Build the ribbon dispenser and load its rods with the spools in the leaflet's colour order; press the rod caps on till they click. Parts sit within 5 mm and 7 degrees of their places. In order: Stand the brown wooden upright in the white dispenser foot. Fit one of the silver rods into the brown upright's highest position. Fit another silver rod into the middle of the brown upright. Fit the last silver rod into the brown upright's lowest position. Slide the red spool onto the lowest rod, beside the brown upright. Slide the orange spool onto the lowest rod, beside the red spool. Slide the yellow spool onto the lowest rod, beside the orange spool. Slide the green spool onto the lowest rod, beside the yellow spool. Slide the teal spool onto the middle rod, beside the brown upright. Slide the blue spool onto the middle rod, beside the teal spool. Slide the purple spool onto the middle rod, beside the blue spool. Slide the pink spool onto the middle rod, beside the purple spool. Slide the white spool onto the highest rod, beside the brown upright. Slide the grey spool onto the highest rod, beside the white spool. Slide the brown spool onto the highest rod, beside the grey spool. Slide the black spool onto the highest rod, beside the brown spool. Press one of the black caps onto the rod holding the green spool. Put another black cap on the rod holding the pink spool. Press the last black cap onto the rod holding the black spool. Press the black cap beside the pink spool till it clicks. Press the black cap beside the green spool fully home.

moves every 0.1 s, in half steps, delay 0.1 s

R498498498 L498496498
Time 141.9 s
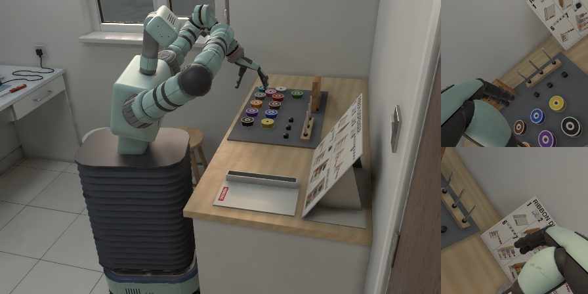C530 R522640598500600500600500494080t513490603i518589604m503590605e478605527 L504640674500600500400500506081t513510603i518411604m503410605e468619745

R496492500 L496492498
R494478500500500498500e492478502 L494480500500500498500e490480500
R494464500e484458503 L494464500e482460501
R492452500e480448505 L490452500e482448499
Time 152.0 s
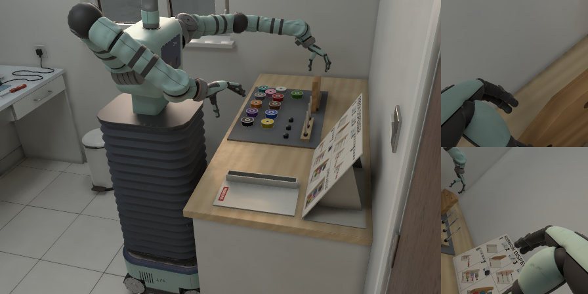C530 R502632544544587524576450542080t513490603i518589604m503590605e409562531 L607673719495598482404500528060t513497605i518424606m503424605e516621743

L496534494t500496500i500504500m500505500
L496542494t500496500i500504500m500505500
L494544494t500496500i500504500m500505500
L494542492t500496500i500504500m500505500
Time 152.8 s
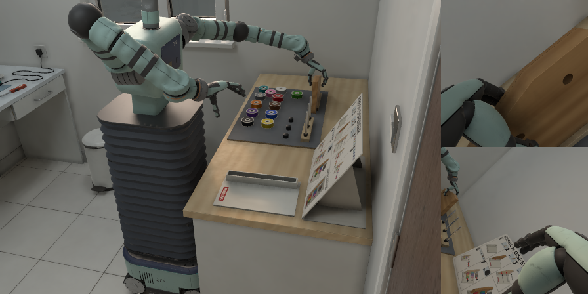C530 R502632544544587524576450542080t513490603i518589604m503590605e409562531 L606691716495598482404500528040t513488605i518435606m504436605e516630740

L496504498500500500500t500496500i500506500m500505500
Lt500496500i500506500m500505500
Lt500495500i500506500m500505500
Lt500495500i500506500m500505500
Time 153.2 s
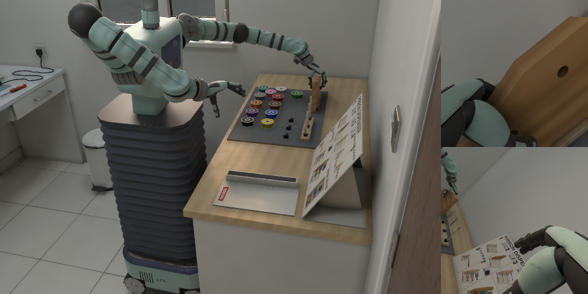C530 R502632544544587524576450542080t513490603i518589604m503590605e409562531 L606693716495598482404500528030t513484605i518441606m504442605e516632739

Lt500495500i500506500m500503500
Lt500495500i500506500m500499500
Lt500498499i500502499m500501499
Lt500491498i500506498m500504499
Lt501484495i499511496m500507498
Lt501479494i499514495m500507498
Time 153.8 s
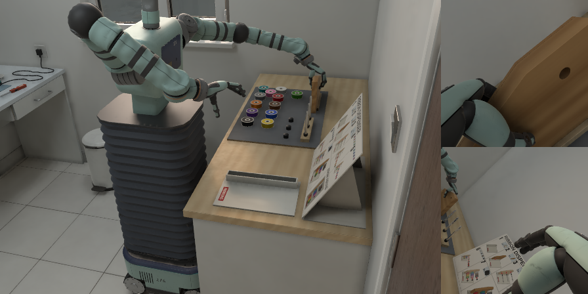C530 R502632544544587524576450542080t513490603i518589604m503590605e409562531 L606693716495598482404500528020t513479604i518446606m504446605e516632739

hold
Lt502480494i500515495m500508497
L498490500
L498468500
L498440498500498500500e502462514
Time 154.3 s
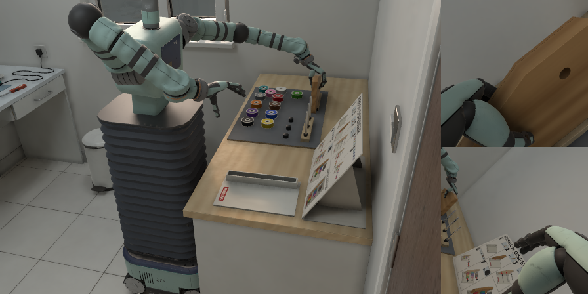C530 R502632544544587524576450542080t513490603i518589604m503590605e409562531 L606693716494598482404500528019t513478605i518447606m503446605e516632739

L494422492500492500500
L491410484500484502500
L489400476500474506500
L487394470500466508500
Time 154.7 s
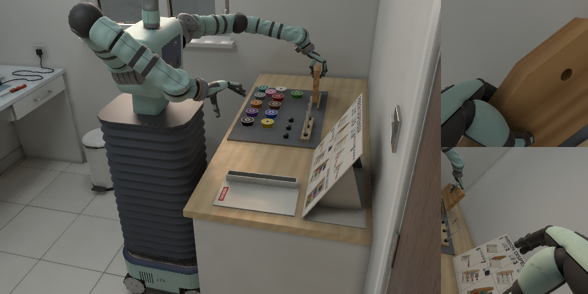C530 R502632544544587524576450542080t513490603i518589604m503590605e409562531 L606676713495598482402498519019t513478605i518448606m503447605e515621744

L487394468500464506500
L489396468500464506500
L491408472500468506500
L493426478500476504500
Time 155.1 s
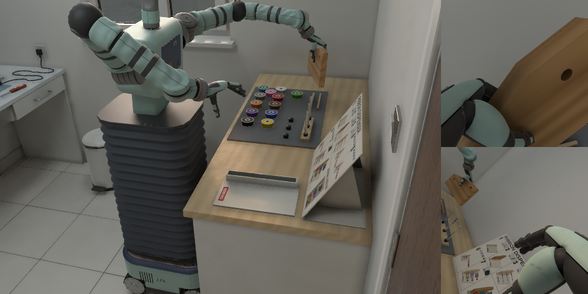C530 R502632544544587524576450542080t513490603i518589604m503590605e409562531 L604655706496598481401494492019t513478605i518447606m503447605e515608745

L494456488500486502500
hold
hold
hold
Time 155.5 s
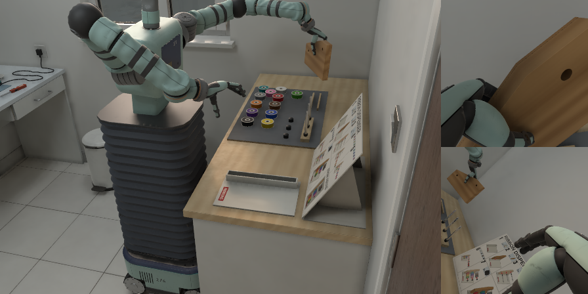C530 R502632544544587524576450542080t513490603i518589604m503590605e409562531 L603648704496598480402493483019t513478605i518448606m503447605e515603744

hold
hold
B500497500
B499491499
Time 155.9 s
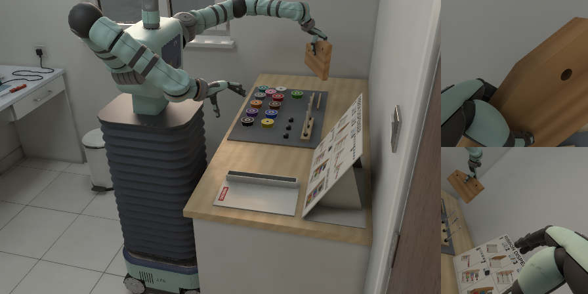C530 R502632544544587524576450542080t513490603i518589604m503590605e409562531 L603648704496598480402493483019t513478605i518448606m503447605e515603744

B498484498
L492488492500500500500 B497478498
B496472498
L494490494 B495466497
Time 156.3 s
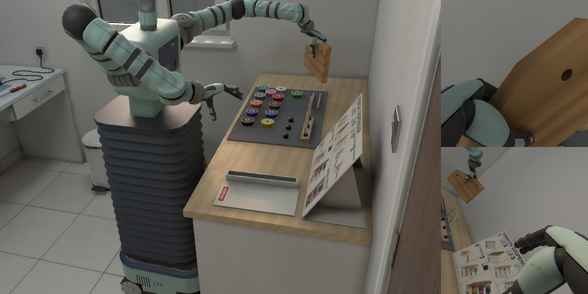C530 R499632536544587524576450541080t513490603i518589604m503590605e406562525 L600649696496598480402492484019t513478605i518447606m503447605e513603737

B494460496
B494455495
B493450495
B492446495
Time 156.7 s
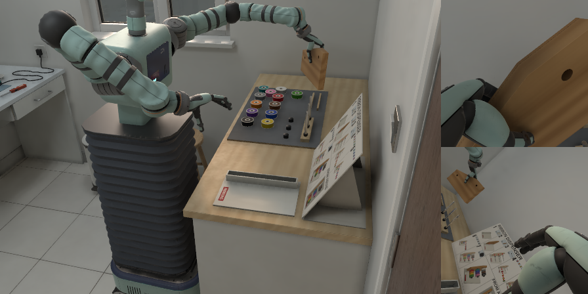C530 R491632521544587523577450541080t513490603i518589604m503590605e398562509 L594649680495598480401492485019t513478605i518447606m503447605e507603721

B492441494
Lt503479493 B491438494
B491435494
B491433493
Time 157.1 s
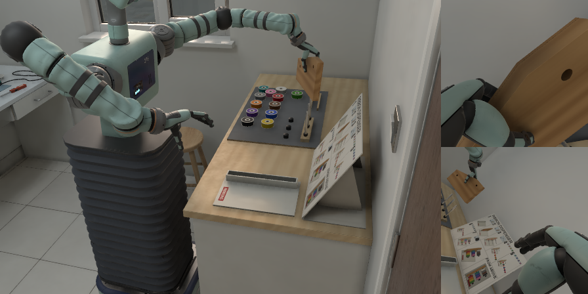C530 R478632496545587523577450539080t513490603i518589604m503590605e385562486 L584649653495598480401492486019t513478605i518447606m503447605e498603696

B490431493
B490430493
B490429493
B490429493
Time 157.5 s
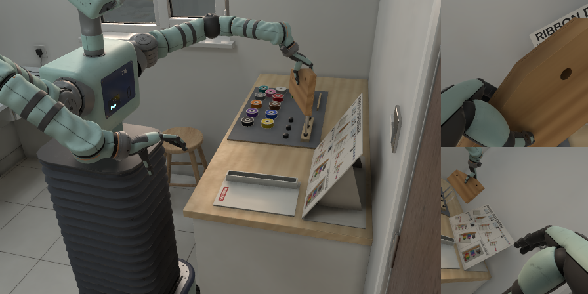C530 R460632464545587522578450537080t513490603i518589604m503590605e369562459 L570648618495598480401492489019t513478605i518447606m503447605e486603666

B490430494
B490431494
B490433493
B491435493
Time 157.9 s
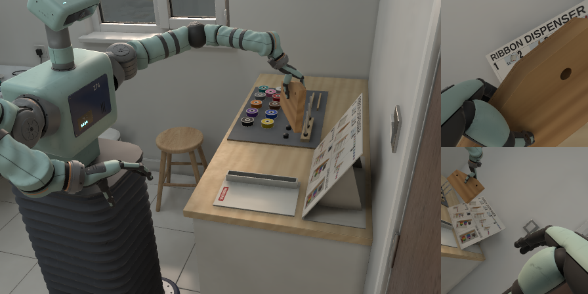C530 R443632434546587521579450536080t513490603i518589604m503590605e352562432 L556648586494598480401492491019t513478605i518447606m503447605e474603636

B491438494
B491442495
B492446495
B493450495
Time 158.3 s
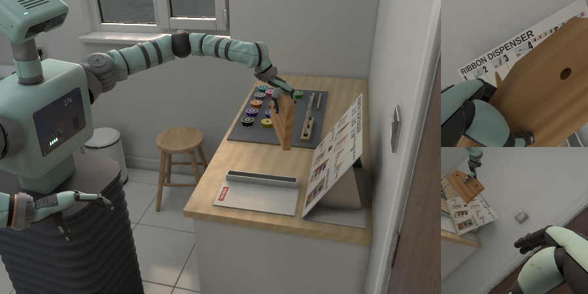C530 R430633412546586520579450534080t513490603i518589604m503590605e336562408 L545648562494598481401492492019t513478605i518447606m503447605e462603610

B494455495
B495460496
B495466497
B496472498
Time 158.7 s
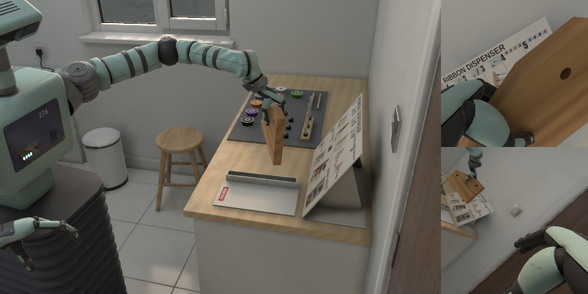C530 R417633391546586520580450533080t513490603i518589604m503590605e325562390 L535648540494598481400492494019t513478605i518447606m503447605e453603591

B497478498
B498485498
B499491499
hold
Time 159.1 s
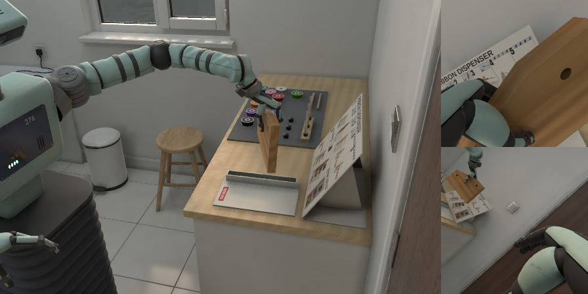C530 R412633384546586519580450533080t513490603i518589604m503590605e319562382 L531648531494598481400492494019t513478605i518447606m503447605e449603581

hold
hold
hold
hold
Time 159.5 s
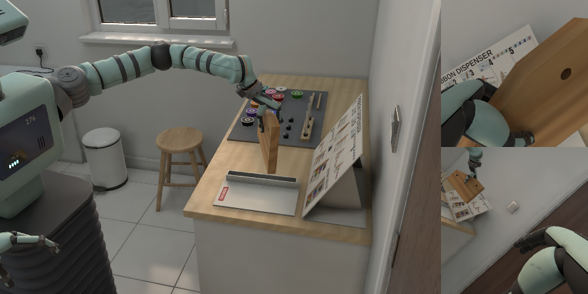C530 R412632383546587519580450533080t513490603i518589604m503590605e318562381 L531649531493598481400492494019t513478605i518447606m503447605e448603580

hold
hold
hold
hold
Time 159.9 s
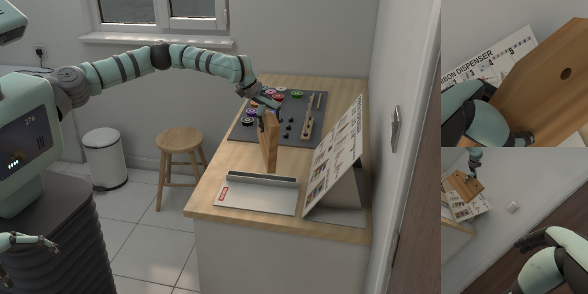C530 R412632383546587519580450533080t513490603i518589604m503590605e318562381 L531648531494598481400492494019t513478605i518447606m503447605e448603580

L496502510502490500500
L495512518502478502500
L495518522504470502500
L495522524504466502500
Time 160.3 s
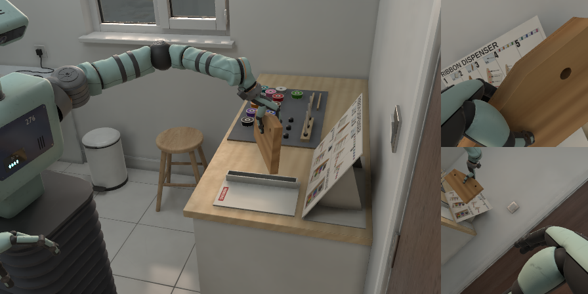C530 R412632383546587519580450533080t513490603i518589604m503590605e318562381 L531650533494598481401492486019t513478605i519447606m503447605e448603581

L495522526504464502500
L495522526504466502500
L497522524504466502500
L495522526506464504500
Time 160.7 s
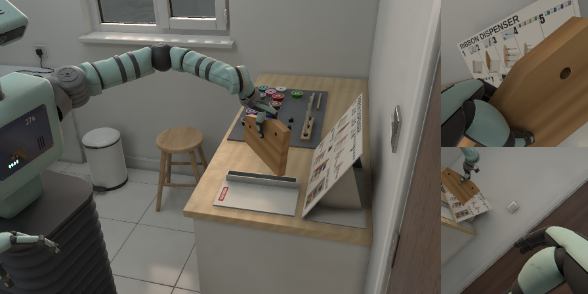C530 R412632383546587519580450533080t513490603i518589604m503590605e318562381 L531657539497598483408491461019t513478605i519447606m503447605e448604580

L495520526506464504500
L495522524504466502500
L495522524504466502500
L495520524506466502500
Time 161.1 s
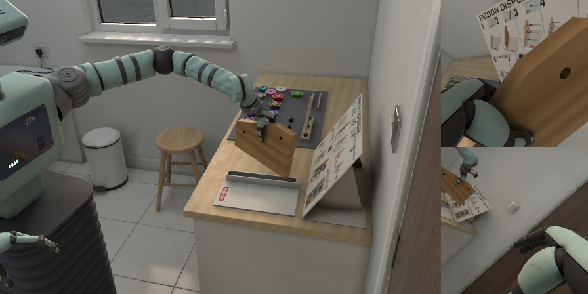C530 R412632383546587519580450533080t513490603i518589604m503590605e318562381 L530664545499599486425490435019t514478605i519447606m503447605e450606578

L497520524506466502500
L497522524504464504500
L495522524504464504500
L495522524506466502500
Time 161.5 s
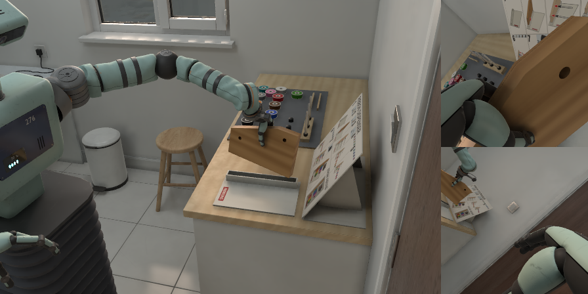C530 R412632383546587519580450533080t513490603i518589604m503590605e318562381 L530670551500599489446491417019t514478605i519447606m503447605e452609573

L495522526506466502500
L495520524504466502500
L497518522504472502500
L495514518504478502500
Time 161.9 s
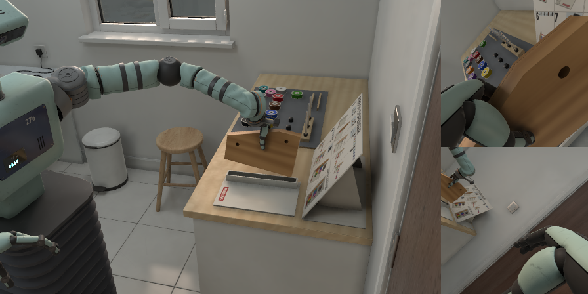C530 R412632383546587519580450533080t513490603i518589604m503590605e318562381 L530677556500600492469493405019t514478605i519447606m503447605e455613568

L496504510502488500500
hold
hold
L494496498502502502500
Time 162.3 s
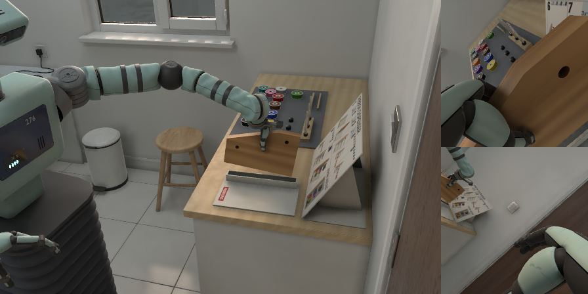C530 R412632383546587519580450533080t513490603i518589604m503590605e318562381 L530679558500600493476494403019t514478605i519447606m503447605e456615565

L494500496502506502500
L496504496502506502500
L496508498
L496508500
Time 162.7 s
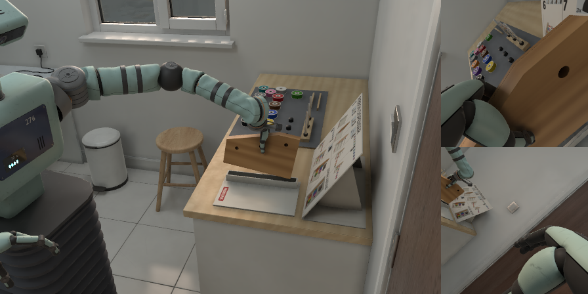C530 R412632383546587519580450533080t513490603i518589604m503590605e318562381 L529681557498600495473495404019t514478605i519447606m503447605e456616565

L496506502
L498504504
L498500504
L498498504
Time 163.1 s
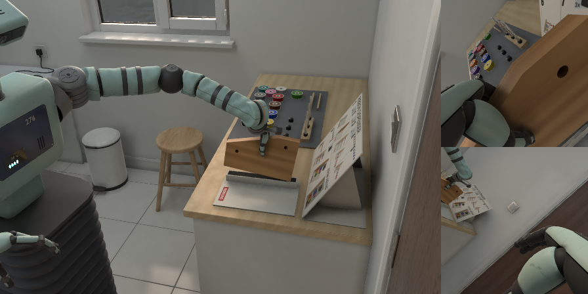C530 R412632383546587519580450533080t513490603i518589604m503590605e318562381 L529683558498600495473495404019t514478605i519447606m503447605e456617564

L498498504
L498498504
L498498504
L496498502502500500500
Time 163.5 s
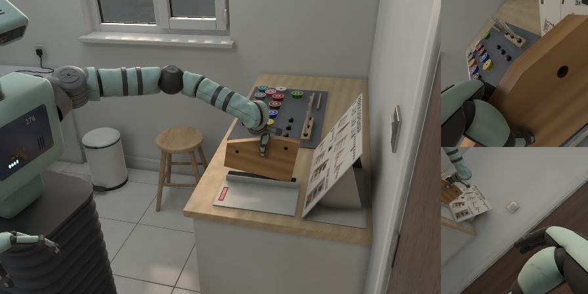C530 R412632383546587519580450533080t513490603i518589604m503590605e318562381 L530685559498600495473494404019t514478605i519447606m503447605e456618564

L496496498
L496494496504500498500
L494494494
L494494492504502498500
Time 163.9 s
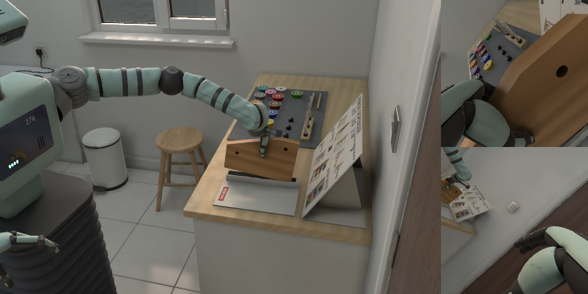C530 R412632383546587519580450533080t513490603i518589604m503590605e318562381 L530685558499600497473497404019t514478605i519447606m503447605e456619563

L494494492504502498500t501480493i498515494m501508496
hold
hold
L498494500
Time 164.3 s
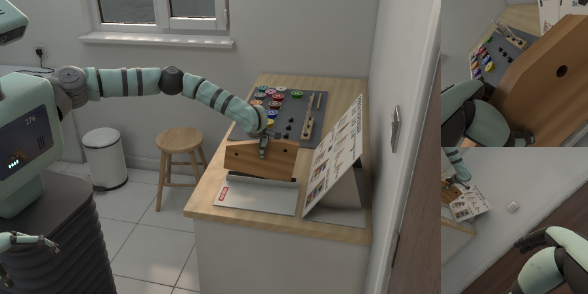C530 R412632383546587519580450533080t513490603i518589604m503590605e318562381 L529686557500600499472499404019t514479604i517448605m504447605e456619563

Li500514495m501506498
hold
Lt501475491i500516493m500508497
L496494500500500498500t503464483i499524488m500512495
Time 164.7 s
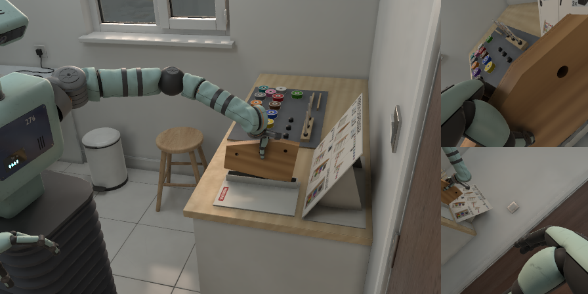C530 R412632383546587519580450533080t513490603i518589604m503590605e318562381 L529686557500600499472499404019t514479604i518448605m505447605e456619563

L498496498500500494500t504462481i499526487m500513494
L500496498498500492500t504460480i499527486m500514494
L498496500498500492500
L498496500498502494500i500527487e500494504
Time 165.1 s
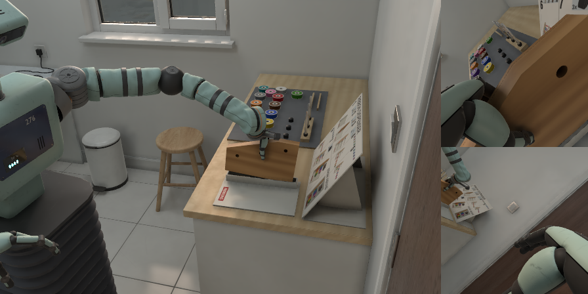C530 R412632383546587519580450533080t513490603i518589604m503590605e318562381 L530686557504600498472499404018t513478604i517448605m505448605e456619564

L500494500498502494500e498494504
L500494500496500492500e498496506
L498496500496500492500
L498496498498500492500
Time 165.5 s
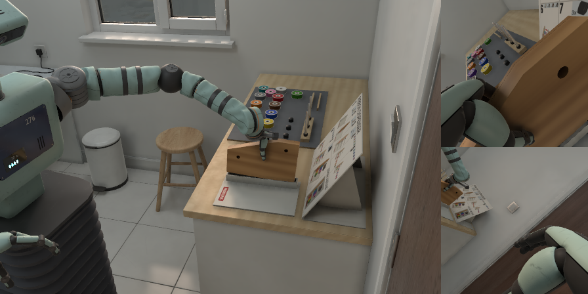C530 R412632383546587519580450533080t513490603i518589604m503590605e318562381 L530687557509600496472499404018t513478605i517448606m505448605e455618566

L498496500498500492500
L498496500498500492500
L498496500498500492500
L496496500498502494500
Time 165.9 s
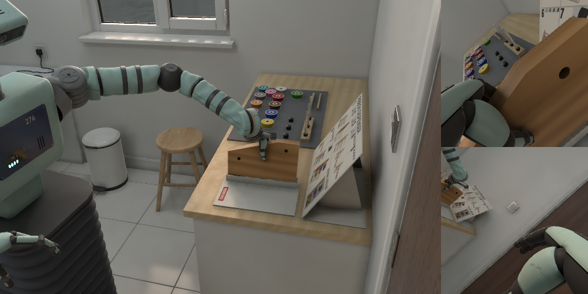C530 R412632383546587519580450533080t513490603i518589604m503590605e318562381 L531688557515599495472500404018t513478605i517448606m505448605e455618568

L494494500498500494500
L492494502496500492500
L492496502496500492500
L494498502498500494500
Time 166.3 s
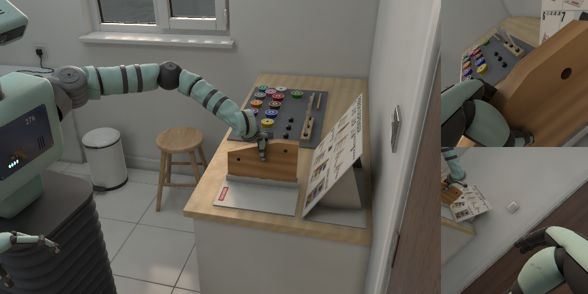C530 R412632383546587519580450533080t513490603i518589604m503590605e318562381 L530688557520598493471500404018t513478605i517448606m505448605e454617570

L494498502498500496500
L494502500
L496506500502500502500
L498506500502500504500
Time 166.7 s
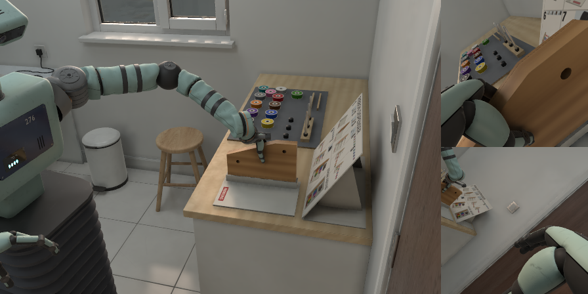C530 R412632383546587519580450533080t513490603i518589604m503590605e318562381 L530689557523597493471499404018t513478605i517448606m505448605e453617572

L498506500502500504500
L498504500502500504500
L498502500502500506500
L498500500502500506500
